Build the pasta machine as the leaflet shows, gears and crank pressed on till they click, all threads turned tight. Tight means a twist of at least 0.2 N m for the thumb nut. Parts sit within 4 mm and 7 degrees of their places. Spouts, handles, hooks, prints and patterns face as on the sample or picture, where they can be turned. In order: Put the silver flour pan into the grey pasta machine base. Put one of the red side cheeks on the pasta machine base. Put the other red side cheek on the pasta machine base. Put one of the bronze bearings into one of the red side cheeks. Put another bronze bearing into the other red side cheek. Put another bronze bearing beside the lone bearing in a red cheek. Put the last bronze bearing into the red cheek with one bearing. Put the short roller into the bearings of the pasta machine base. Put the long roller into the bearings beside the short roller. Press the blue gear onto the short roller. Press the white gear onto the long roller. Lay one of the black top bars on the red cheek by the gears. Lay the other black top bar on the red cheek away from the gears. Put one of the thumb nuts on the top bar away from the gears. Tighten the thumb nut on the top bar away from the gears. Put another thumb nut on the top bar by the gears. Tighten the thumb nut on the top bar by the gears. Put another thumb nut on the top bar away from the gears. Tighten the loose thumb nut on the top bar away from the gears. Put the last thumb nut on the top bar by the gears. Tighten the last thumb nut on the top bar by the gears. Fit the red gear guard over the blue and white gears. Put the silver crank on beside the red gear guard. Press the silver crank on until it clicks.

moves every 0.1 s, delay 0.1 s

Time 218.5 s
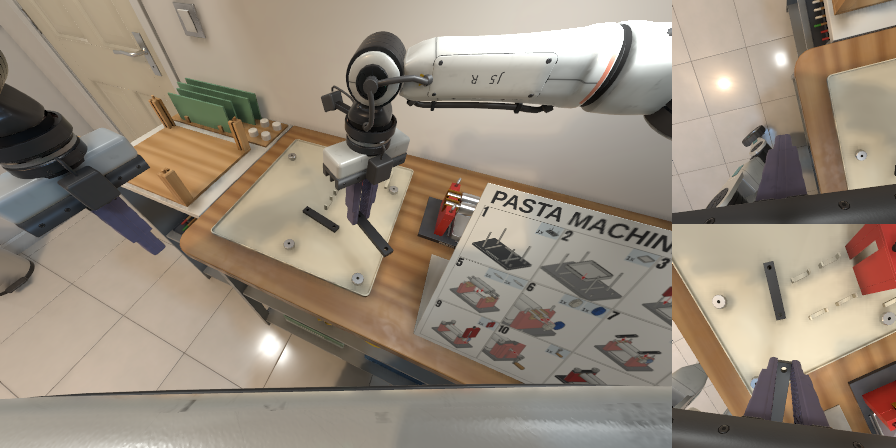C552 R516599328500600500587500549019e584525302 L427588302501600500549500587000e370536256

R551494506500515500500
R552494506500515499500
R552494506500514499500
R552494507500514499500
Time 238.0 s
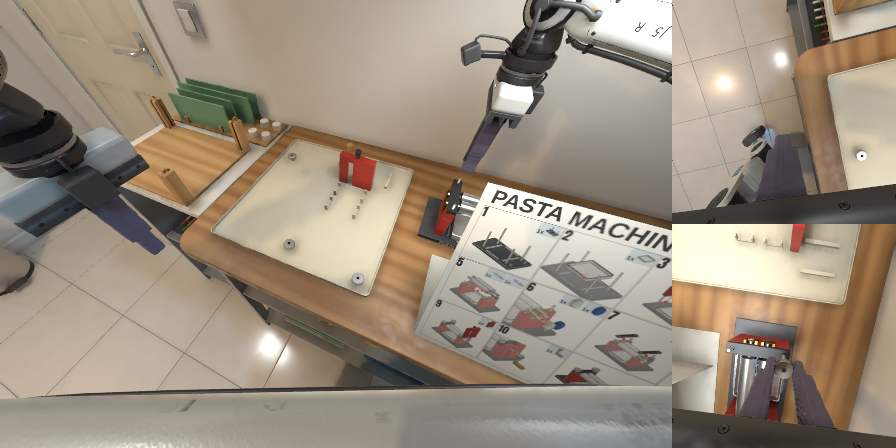C552 R575589356500600501541499591025e609526289 L427588302501600500549500587000e370536256

R500512500499500500500e499501501
R500516500
R499517500
R500515499
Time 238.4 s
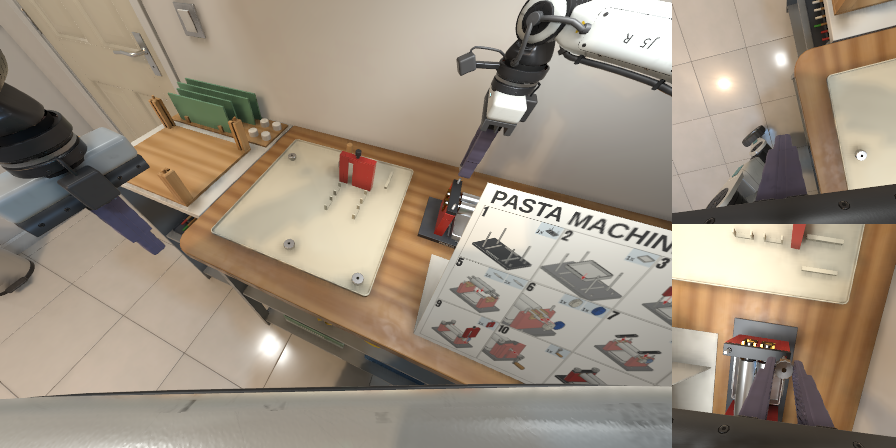C552 R575594356500600500541500591025e609527289 L427588302501600500549500587000e370536256

R500511500
R500508500
R500507500
hold
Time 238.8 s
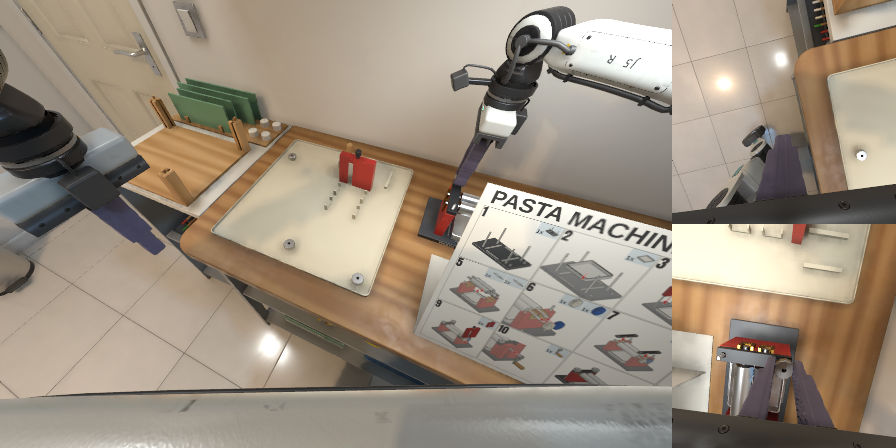C552 R575599356500600500541500591025e609530290 L427588302501600500549500587000e370536256

hold
hold
R500502500500521500500
R500502500500543501500
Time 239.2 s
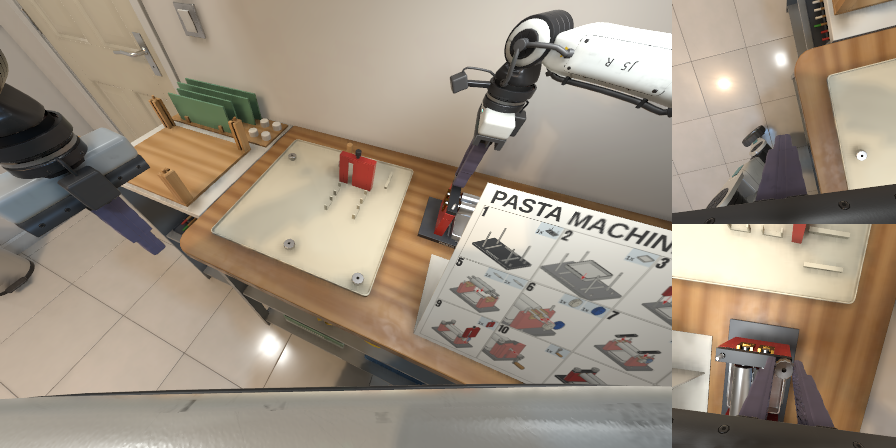C552 R575600356500600500544500590025e610530290 L427588302501600500549500587000e370536256

R500502500500551501500
R500502500500552500500
R500502500500552500500
R500502500500552500500e499495500
